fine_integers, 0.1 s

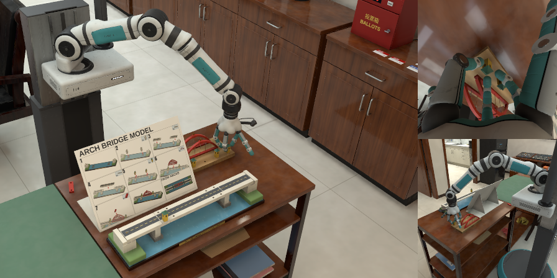R 550 439 56, -1 -1 -100, 0 -100 1, 32, tips 0 -24 147, 113 -37 129, 14 19 147, -14 19 146, -113 -36 129. Base. Camera 1838 -692 1310, -64 51 -58, 59 80 5
54978,43875,5563,31356,-39,-85,3180,0,-2399,14688,11287,-3679,12904,1413,1944,14683,-1402,1908,14646,-11317,-3642,12887,0,0,0

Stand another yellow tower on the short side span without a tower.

54998,43918,4827,31380,-35,-46,3157,0,-2388,14687,11274,-3702,12914,1410,1906,14646,-1419,1879,14583,-11365,-3683,12829,4,3,-1
